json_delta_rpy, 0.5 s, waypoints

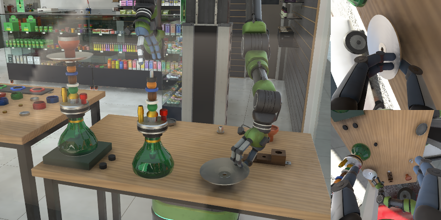R 466 -123 1062, 2 17 -98, -100 9 0, 126, tips 0 -72 145, 12 71 146, -12 71 147. L 667 244 755, 52 -52 -68, -48 48 -74, 0, tips 0 20 150, 12 10 129, -12 11 129. Base. Camera 1701 315 1277, -91 -27 -31, -29 96 0

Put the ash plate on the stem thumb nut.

{"right": {"position": {"x": -0.2, "y": 0.2, "z": 0.1}, "thumb": {"thumb_x": 0.0, "thumb_y": 0.0, "thumb_z": -0.2}, "index": {"index_x": 0.0, "index_y": -0.1, "index_z": 0.0}}, "left": {"position": {"x": 31.4, "y": -48.4, "z": 181.1}, "rotation": {"roll": -6.2, "pitch": -6.3, "yaw": -10.1}, "thumb": {"thumb_x": 0.0, "thumb_y": -29.6, "thumb_z": -12.5}, "index": {"index_x": 0.0, "index_y": 10.0, "index_z": -6.1}, "middle": {"middle_x": 0.0, "middle_y": 10.1, "middle_z": -6.2}}}
